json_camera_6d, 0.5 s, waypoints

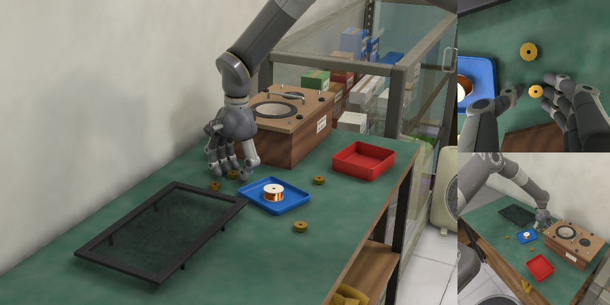R 14 44 1504, -3 90 44, -68 -34 65, 38, tips 0 -33 175, 30 27 178, 0 29 178, -30 26 178. Base. Camera 683, -1 -91 -41
{"arm": {"position": [0.014, 0.044, 1.504], "rotation": [-0.737, 0.281, -0.615, -0.675, -0.340, 0.654], "gripper": 0.038, "thumb": [0.000, -0.033, 0.175], "index": [0.030, 0.027, 0.178], "middle": [0.000, 0.029, 0.178], "ring": [-0.030, 0.026, 0.178]}, "base": [0.000, 0.000, 0.000]}

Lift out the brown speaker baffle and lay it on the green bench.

{"arm": {"position": [0.014, 0.005, 1.486], "rotation": [-0.737, 0.280, -0.615, -0.675, -0.341, 0.654], "gripper": 0.035, "thumb": [0.000, -0.030, 0.176], "index": [0.030, 0.027, 0.178], "middle": [0.000, 0.028, 0.179], "ring": [-0.030, 0.027, 0.178]}, "base": [0.000, 0.000, 0.000]}
